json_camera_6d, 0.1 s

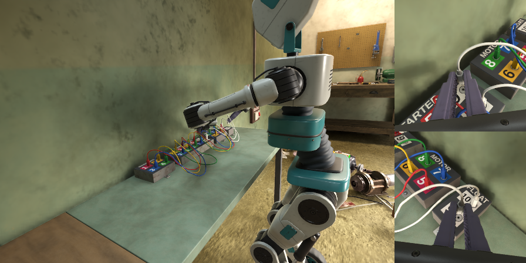R 232 -81 1544, -70 71 11, -11 -26 96, 13. L 16 -5 1325, -19 35 92, 96 -14 25, 13. Base. Camera 450, -7 -96 -27
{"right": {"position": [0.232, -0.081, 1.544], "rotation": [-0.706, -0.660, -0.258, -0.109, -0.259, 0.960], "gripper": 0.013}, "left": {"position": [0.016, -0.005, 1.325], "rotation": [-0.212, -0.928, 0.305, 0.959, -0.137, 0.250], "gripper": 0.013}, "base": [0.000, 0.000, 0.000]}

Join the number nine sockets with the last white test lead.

{"right": {"position": [0.233, -0.073, 1.547], "rotation": [-0.707, -0.659, -0.258, -0.108, -0.260, 0.960], "gripper": 0.000}, "left": {"position": [0.017, 0.002, 1.327], "rotation": [-0.213, -0.927, 0.307, 0.958, -0.137, 0.251], "gripper": 0.000}, "base": [0.000, 0.000, 0.000]}
